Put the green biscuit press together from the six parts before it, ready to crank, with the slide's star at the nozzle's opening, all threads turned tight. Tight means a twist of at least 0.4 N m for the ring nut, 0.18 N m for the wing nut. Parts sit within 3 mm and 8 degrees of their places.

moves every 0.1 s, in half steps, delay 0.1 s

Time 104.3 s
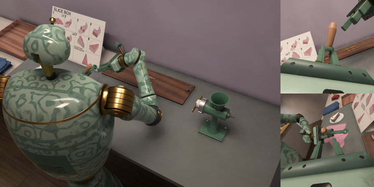C547 R423761548412545516529525592034e488773480 L403771558568484572568551447016e295759516

R565516498503476470500
R570518499505474472500e555444522
R578520498505474472500e552444517
R585522498506474474500
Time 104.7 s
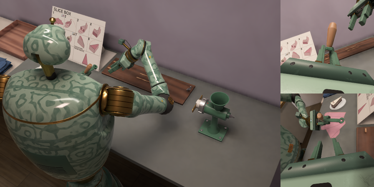C547 R437765548422563502516517597034e500760485 L403771558568484572568551447016e295759516

R591522496506474474500
R598524496506474474500
R602528498507472473500
R604530497509472474500 L500498500
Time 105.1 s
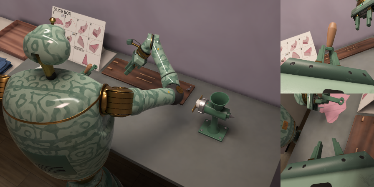C547 R458770548436577491500511599034e511747485 L403771558568484572568551447016e295759516

R607530495508474477500e530456493
R609532493508474477500
R607534495509474479500
R606536493509474479500
